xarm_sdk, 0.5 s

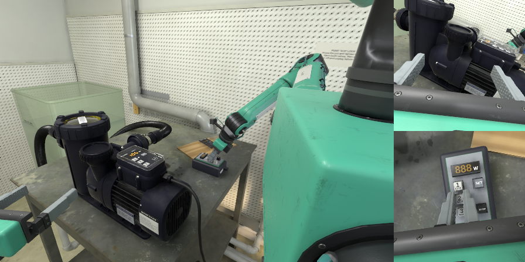R 337 -485 80, 44 -10 -89, -23 -97 0, 13. L 579 65 241, 14 -99 -7, -98 -15 10, 110. Base. Camera 197 288 534, 25 -89 -39, -96 -29 5
right.set_servo_cartesian([337.3, -485.4, 79.6, -179.8, -27.0, -13.4])
right.set_gripper_position(98)
left.set_servo_cartesian([578.8, 65.4, 240.7, 126.9, -83.1, -28.5])
left.set_gripper_position(850)
base.move(0.0, 0.0, 0.0)

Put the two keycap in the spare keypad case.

right.set_servo_cartesian([337.0, -485.3, 74.3, -180.0, -27.0, -13.3])
right.set_gripper_position(69)
left.set_servo_cartesian([578.8, 65.4, 240.6, 126.7, -83.2, -28.3])
base.move(-0.1, -0.1, 0.0)
